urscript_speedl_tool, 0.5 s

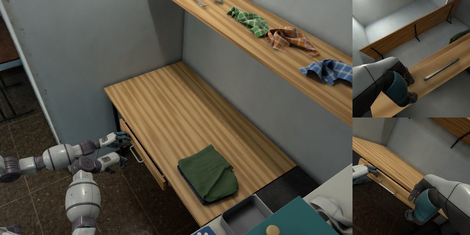R -287 1307 902, 21 96 17, 75 -27 61, 30, tips 21 33 153, 30 83 154, 6 83 155. L -293 1467 1223, 79 52 32, -49 85 -18, 29, tips 22 -33 153, 29 -82 155, 6 -82 154. Base. Camera 2212, 2 71 70, 100 -2 0

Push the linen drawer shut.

speedl(in_tool([0.000, 0.000, 0.000, 0.00, 0.00, 0.00]), a=5) # right
rq_move(191) # right
set_thumb([0.000, 0.000, 0.000]) # right
set_index([0.000, 0.000, 0.000]) # right
set_middle([0.000, 0.000, 0.000]) # right
speedl(in_tool([-0.005, -0.014, 0.022, 0.00, 0.00, 0.00]), a=5) # left
rq_move(191) # left
set_thumb([0.000, 0.000, 0.000]) # left
set_index([0.000, 0.000, 0.000]) # left
set_middle([-0.002, -0.002, -0.001]) # left
set_base([0.000, 0.000, 0.000])
